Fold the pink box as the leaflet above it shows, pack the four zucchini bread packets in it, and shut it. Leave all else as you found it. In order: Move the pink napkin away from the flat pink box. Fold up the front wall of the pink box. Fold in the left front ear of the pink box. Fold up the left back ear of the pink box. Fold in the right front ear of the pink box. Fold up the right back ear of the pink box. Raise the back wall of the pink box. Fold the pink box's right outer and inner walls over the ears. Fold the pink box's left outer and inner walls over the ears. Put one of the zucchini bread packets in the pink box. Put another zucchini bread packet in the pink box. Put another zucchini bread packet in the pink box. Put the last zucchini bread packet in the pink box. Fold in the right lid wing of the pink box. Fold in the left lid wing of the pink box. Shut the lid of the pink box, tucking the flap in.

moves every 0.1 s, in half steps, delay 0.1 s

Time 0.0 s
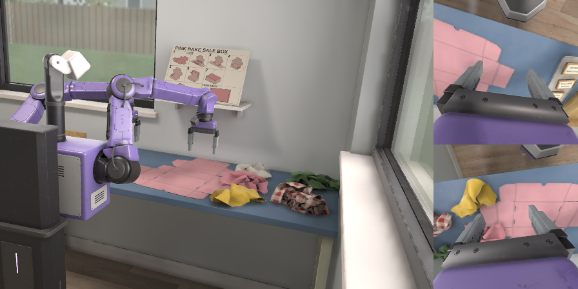C514 R494604630500600500403500525094e418541597 L409604661500600500403500525094e326560651

hold
R500496500 L500496500
R500488500e500488500 L500488500e500488500
R500474500e500474500 L500474500e500474500
R500460500e500458500 L500460500e500458500
R500444500e500448500 L498446500e500446500
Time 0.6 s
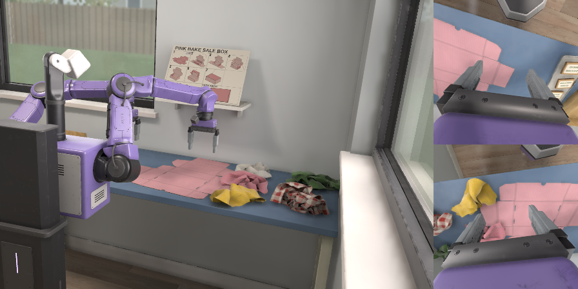C514 R494601630500600500403500525094e418538597 L409601661500600500403500525094e326557651

R498432500e501440496 L498432500e501438496
R500428500e501438496 L500428500e501436496
R498432500e500438498 L500430500e501436496
R500436500e500440500 L500436498e500438498
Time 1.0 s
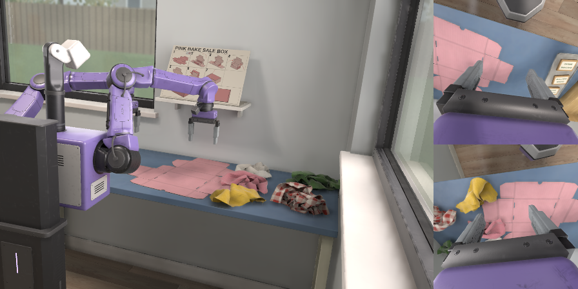C514 R494591630500600500403500525094e418529596 L409591661500600500403500525094e326548650

R500438500e500440500 L500438500e500440500
R500442500e500440500 L500442500e500442502
R500442500e500440500 L500442500e500442502
R500442500e500440500 L500442500e500440500
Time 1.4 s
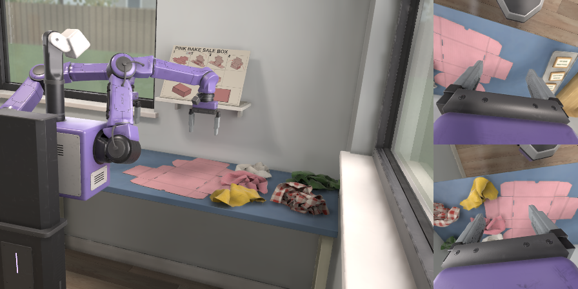C514 R494582630500600500403500525094e418520596 L409582661500600500403500525094e326539650

R500440500e500440500 L500440500e500440500
R500440500e500440500 L500440500e500440500
R500440500e500440500 L500440500e500440500
R500440500e500440500 L500440500e500440500
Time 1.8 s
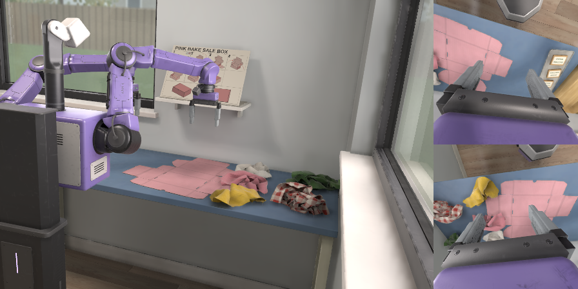C514 R494573630500600500403500525094e418511596 L409573661500600500403500525094e326530650

R500442500e500440500 L500442500e500440500
R500440500e500440500 L500440500e500440500
R498440500e500440500 L500440500e500440500
R498446500e500440502 L500446500e500442502
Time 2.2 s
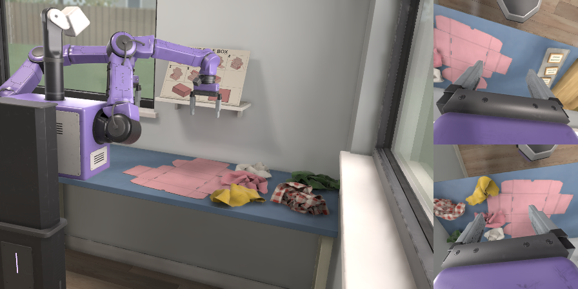C514 R494564630500600500403500525094e418502596 L409564661500600500403500525094e326521650

R498456500e499446504 L500456500e499448506
R500472500e499460504 L498472500e499464506
hold
R500494500
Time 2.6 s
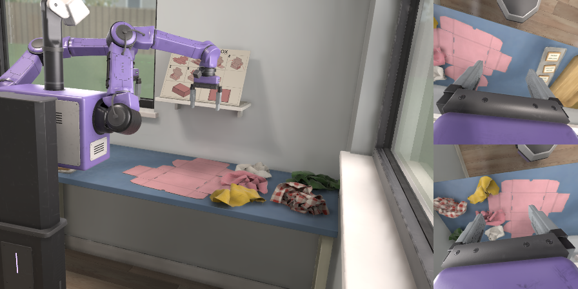C514 R494559630500600500403500525094e418495597 L409559661500600500403500525094e326514651

hold
hold
hold
Re508492483
Re516486469 L500498500
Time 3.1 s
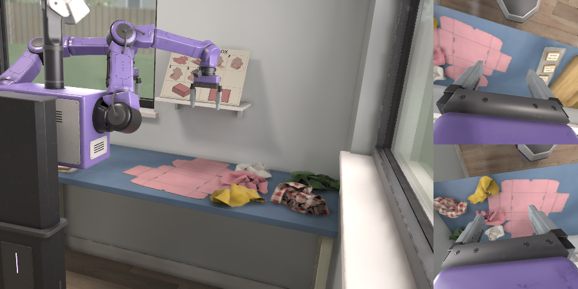C514 R494558630500600500403500525094e418495596 L409559661500600500403500525094e326514651

Re519484463
hold
hold
hold
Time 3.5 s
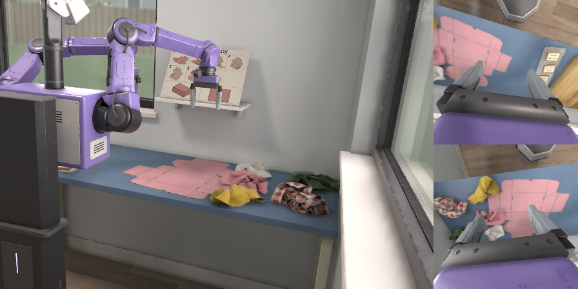C514 R494558630500600500403500525094e420493592 L409559661500600500403500525094e326514651

hold
hold
B507500492
B520500477
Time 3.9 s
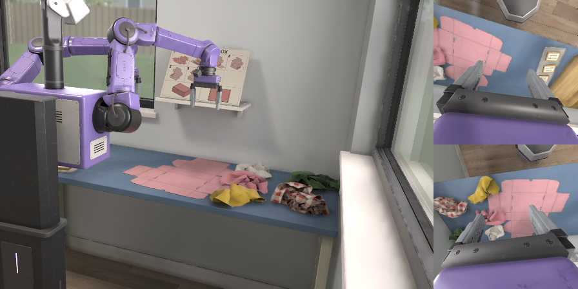C514 R494558629500600500403500525094e420493592 L409559661500600500403500526094e327514651

R502500500 B532499462
L508504510 B534499459
R508506508 B524499471
L502500499
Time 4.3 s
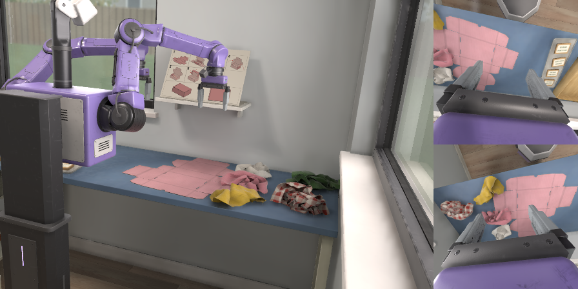C514 R505559629500600499406500535094e426493597 L423559669500600499406500535094e339514666

R493492488
hold
hold
hold
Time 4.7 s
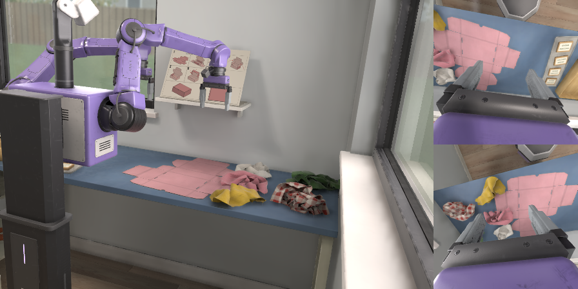C514 R503557626500600500406500535094e426493597 L421558666500600501406500535094e339514666

R507508512 L507506512
hold
hold
hold
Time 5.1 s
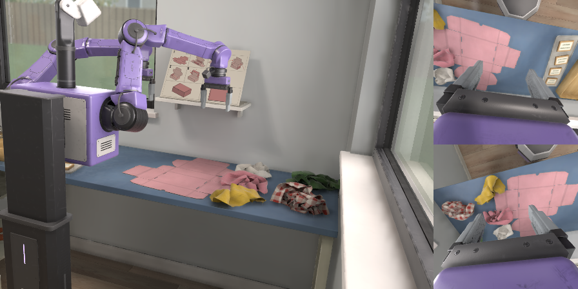C514 R504559628500600500406500535094e426493598 L422559668500600500406500535094e339514666

hold
hold
hold
hold
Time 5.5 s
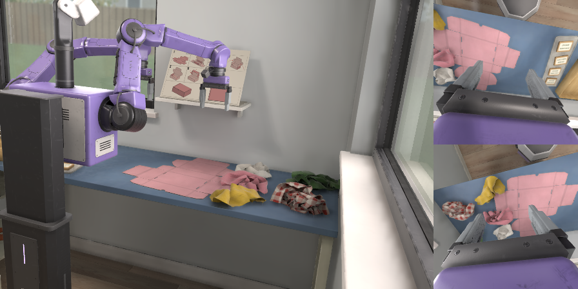C514 R504558628500600500406500535094e426493598 L422559668500600500406500535094e339514666

L500504502502498500500
L501510506502494499500
L503522515506490499500
L506534524509484498500
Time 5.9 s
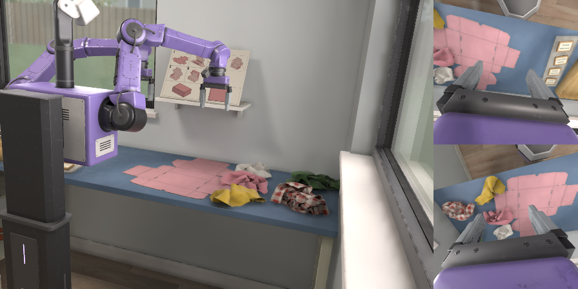C514 R504558628500600500406500535094e426493598 L422560668500600501406500533094e339515666

L509546531511480498500
L510558535513474497500
L510568542515470496500
L512578544518466494500
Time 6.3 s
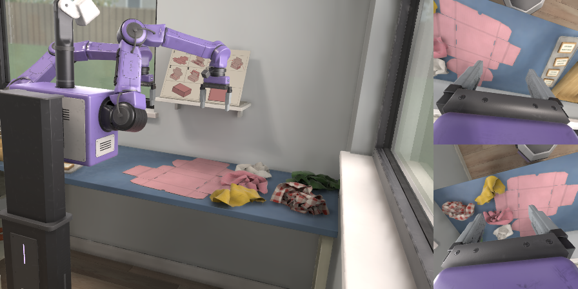C514 R504558628500600500406500535094e426493598 L424568673501600507402499522094e339517668

L513590546519462490500e503540530
L515598547520460486500e503546532
L516608543521458482500
L517616539519458480500
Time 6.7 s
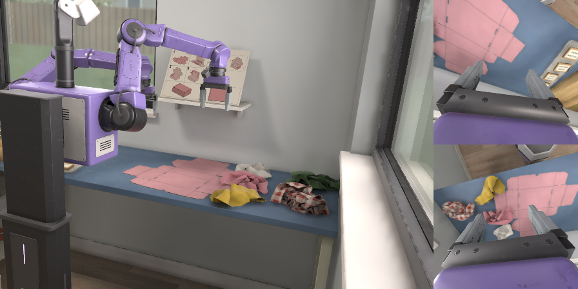C514 R504558628500600500406500535094e426493598 L426582680504598518400503502094e340523672

L519622531516456475500
L522628520513456470500
L525634506508458465500
L529634491506460458500
